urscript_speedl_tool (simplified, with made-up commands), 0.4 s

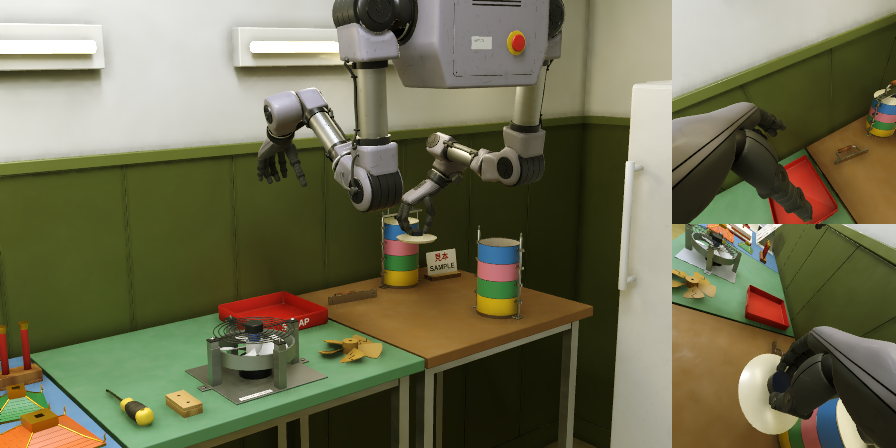R 218 460 2165, 0 100 0, -99 0 -12, 29, tips 15 24 124, 22 68 125, 5 69 125, -12 62 122, -31 63 110. L -112 283 1949, 27 94 20, 53 3 -85, 96, tips 15 12 123, 26 -105 124, 5 -106 125, -16 -106 122, -40 -102 103. Base. Camera 664, 0 20 98, 100 1 0

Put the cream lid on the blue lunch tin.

right: speedl(in_tool([0.095, -0.126, -0.144, 0.00, 0.00, -0.17]), a=5)
right: rq_move(217)
right: set_thumb([0.000, 0.000, 0.000])
right: set_index([0.000, 0.000, 0.000])
right: set_middle([0.000, 0.000, 0.000])
right: set_ring([0.000, 0.000, 0.000])
right: set_little([0.000, 0.000, 0.000])
left: speedl(in_tool([0.000, 0.000, 0.000, 0.00, 0.00, 0.00]), a=5)
left: rq_move(0)
left: set_thumb([0.000, 0.000, 0.000])
left: set_index([0.000, 0.000, 0.000])
left: set_middle([0.000, 0.000, 0.000])
left: set_ring([0.000, 0.000, 0.000])
left: set_little([0.000, 0.000, 0.000])
set_base([0.000, 0.000, 0.000])
